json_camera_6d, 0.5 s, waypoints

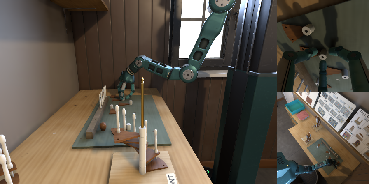R -93 28 981, -24 95 19, 75 30 -59, 31, tips 0 -24 152, 21 12 152, -20 12 152. Base. Camera 337, -1 -96 -28
{"arm": {"position": [-0.093, 0.028, 0.981], "rotation": [0.620, -0.004, 0.785, 0.748, 0.304, -0.590], "gripper": 0.031, "thumb": [0.000, -0.024, 0.152], "index": [0.021, 0.012, 0.152], "middle": [-0.020, 0.012, 0.152]}, "base": [0.000, 0.000, 0.000]}

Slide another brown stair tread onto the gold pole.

{"arm": {"position": [-0.093, 0.027, 0.981], "rotation": [0.620, -0.004, 0.785, 0.748, 0.306, -0.589], "gripper": 0.018, "thumb": [0.000, -0.017, 0.152], "index": [0.015, 0.009, 0.152], "middle": [-0.014, 0.008, 0.153]}, "base": [0.000, 0.000, 0.000]}
